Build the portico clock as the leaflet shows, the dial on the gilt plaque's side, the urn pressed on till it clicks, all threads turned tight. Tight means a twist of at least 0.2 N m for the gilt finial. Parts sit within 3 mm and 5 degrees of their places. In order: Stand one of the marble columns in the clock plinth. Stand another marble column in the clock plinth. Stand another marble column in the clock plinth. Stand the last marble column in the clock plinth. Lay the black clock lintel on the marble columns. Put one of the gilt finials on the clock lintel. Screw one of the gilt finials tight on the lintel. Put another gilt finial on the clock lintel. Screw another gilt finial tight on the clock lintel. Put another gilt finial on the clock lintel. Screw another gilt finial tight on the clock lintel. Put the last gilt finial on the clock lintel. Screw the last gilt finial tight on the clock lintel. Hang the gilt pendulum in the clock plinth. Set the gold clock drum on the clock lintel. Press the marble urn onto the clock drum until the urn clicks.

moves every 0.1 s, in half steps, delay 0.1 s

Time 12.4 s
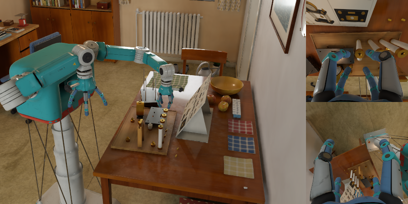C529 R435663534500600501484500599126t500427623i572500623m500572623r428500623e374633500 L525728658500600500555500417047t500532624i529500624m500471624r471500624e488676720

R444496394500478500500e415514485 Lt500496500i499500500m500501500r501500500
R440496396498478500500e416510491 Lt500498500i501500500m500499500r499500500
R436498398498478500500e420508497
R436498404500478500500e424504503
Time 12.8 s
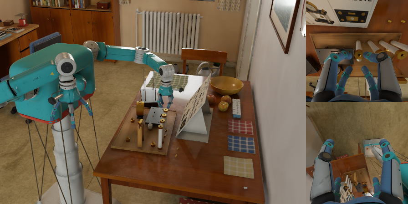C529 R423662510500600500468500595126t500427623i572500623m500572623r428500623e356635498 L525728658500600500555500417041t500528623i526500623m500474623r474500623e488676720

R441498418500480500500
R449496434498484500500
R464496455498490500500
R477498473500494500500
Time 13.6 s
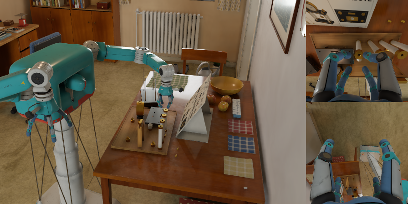C529 R411662493500600500456500590126t500427623i572500623m500572623r428500623e344635499 L525728658500600500555500417041t500528623i527500623m500473623r473500623e488676720

hold
hold
R500496502 L498494502
hold
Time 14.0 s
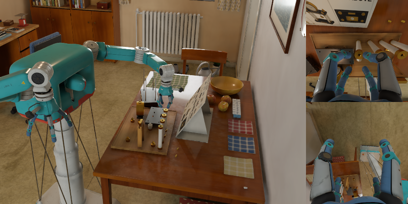C529 R412662494500600500456500590126t500427623i572500623m500572623r428500623e344635499 L525728658500600500555500417041t500528623i527500623m500473623r473500623e487676720

R498496502 L498496500
hold
hold
L502520494
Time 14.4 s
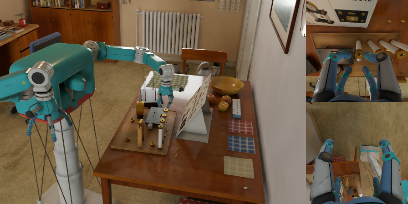C529 R412662494500600500456500590126t500427623i572500623m500572623r428500623e344635499 L525728658500600500555500417041t500528623i527500623m500473623r473500623e488676720

L504544490500498500500
L502550492
R500496500500498500500 L500542496500498500500
L498538500
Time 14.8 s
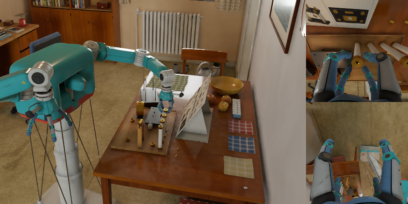C529 R412662494500600500456500590126t500427623i572500623m500572623r428500623e344635499 L525737656500600500556500417041t500528623i527500623m500473623r473500623e487680717

L498534502
L500518502
L498504500
hold
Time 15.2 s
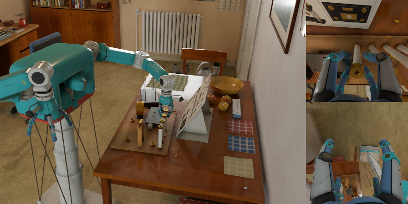C529 R412662494500600500455500589126t500427623i572500623m500572623r428500623e344635499 L525742656500600500557500417041t500528623i527500623m500473623r473500623e487683717

Lt500495500i496500500m500504500r504500500
Lt500488500i488500500m500512500r512500500
Lt500488500
Lt500493500i493500500m500507500r507500500
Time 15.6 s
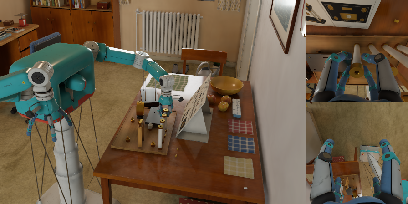C529 R412662494500600500455500589126t500427623i572500623m500572623r428500623e344635499 L525742656500600500556500417024t500518624i520500623m500480623r480500623e487683717

Lt500495498i493500497m500508497r507500497
Lt500490495i486500493m500514493r514500493
Lt500489495i485500493m500514493r514500493
Li487500494
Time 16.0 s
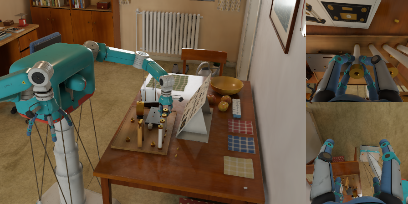C529 R412662494500600500455500589126t500427623i572500623m500572623r428500623e344635499 L525742656500600500556500417016t500514622i515500622m500485622r486500622e487683717

Lt500491496r511500495
hold
hold
L500470500
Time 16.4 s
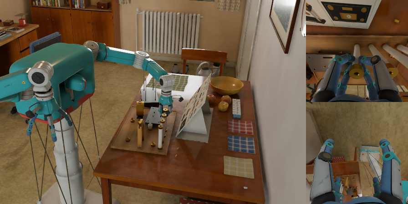C529 R412662494500600500455500589126t500427623i572500623m500572623r428500623e344635499 L525742656500600500556500417015t500514623i515500622m500485622r486500622e487683717

L500444500
L500422500
L498412506500498500500t500491495i487500494m500513494r512500494
L495412528500492500500t500489494i485500492m500515492r514500492
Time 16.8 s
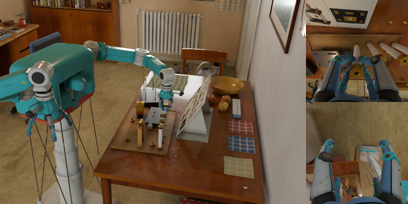C529 R412662494500600500455500589126t500427623i572500623m500572623r428500623e344635499 L525728656500600500557500418015t500514623i515500622m500485622r486500622e488676718

L492420554500484500500t500488493i483500491m500517491r516500491
L489426582500476500500m500518490r517500491
L486430599500470500500t500488493
L484432607500468502500
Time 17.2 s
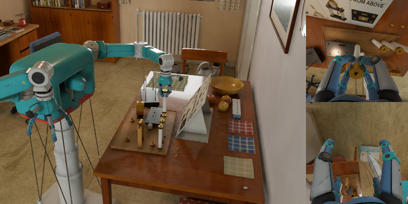C529 R412662494500600500455500589126t500427623i572500623m500572623r428500623e344635499 L523712672500600500570500428015t500514622i515500622m500486622r486500622e484667733

L486434607500468502500
L486434607500468500500
L486434607500466500500
L486436607502466502500
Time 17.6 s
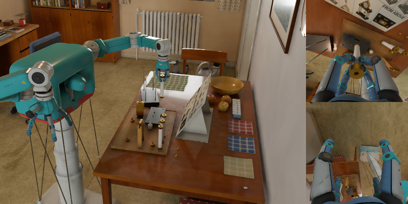C529 R412662494500600500455500589126t500427623i572500623m500572623r428500623e344635499 L520699695500600499585499447015t500514622i515500622m500486622r486500622e473657750

L484440609502468502500
L484446611500468500500
L484450613500466500500
L484452615500464500500
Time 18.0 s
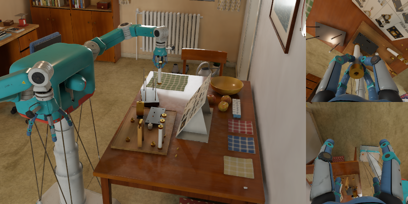C529 R412662494500600500455500589126t500427623i572500623m500572623r428500623e344635499 L516688719500600500595500470015t500514622i515500622m500486622r486500622e459646761

L484456617500464500500
L484462619500464500500
L484466619502462502500
L484468619502462500500
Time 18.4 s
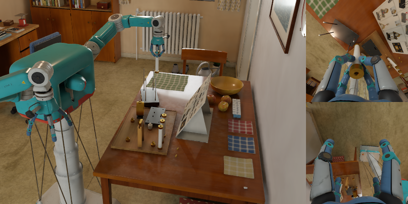C529 R411662494500600500455500589126t500427623i572500623m500572623r428500623e344635499 L513680744500600499600500497015t500514622i515500622m500486622r486500622e445636766

L484472621502464500500
L484476621500462500500
L484484617500462500500
L486516597502470500500
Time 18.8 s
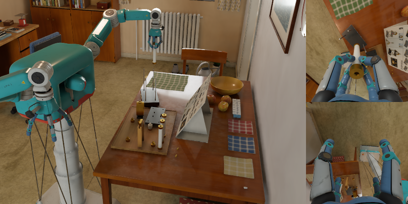C529 R411662494500600500455500589126t500427623i572500623m500572623r428500623e344635499 L509675770500600499597500525015t500514622i515500622m500486622r486500622e437630767

L489550568502480500500
L493558536
L497544514
L498524502500500500500
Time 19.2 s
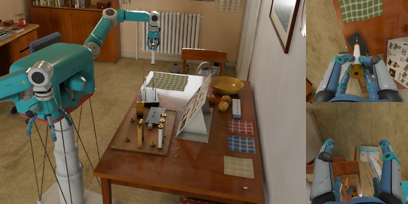C529 R412662494500600500455500589126t500427623i572500623m500572623r428500623e344635499 L508686779500600500594501534015t500514622i515500622m500486622r486500622e436630767

hold
hold
hold
L500498500
